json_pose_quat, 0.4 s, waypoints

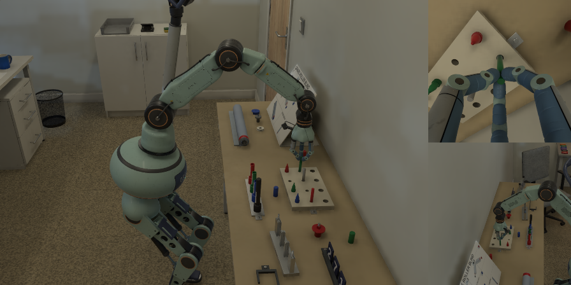R 541 74 872, 1 0 -100, 84 54 0, 6, tips 0 -9 146, 10 6 146, -11 6 146. Base. Camera 588 -1475 1793, -23 84 -49, 97 26 -1
{"arm": {"position": [0.541, 0.074, 0.872], "rotation": [0.004, 0.477, 0.879, 0.000], "gripper": 0.006, "thumb": [0.000, -0.009, 0.146], "index": [0.010, 0.006, 0.146], "middle": [-0.011, 0.006, 0.146]}, "base": [0.000, 0.000, 0.000]}

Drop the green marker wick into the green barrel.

{"arm": {"position": [0.512, 0.044, 0.917], "gripper": 0.000, "thumb": [0.000, -0.001, 0.142], "index": [0.000, 0.000, 0.141], "middle": [0.000, 0.001, 0.140]}}
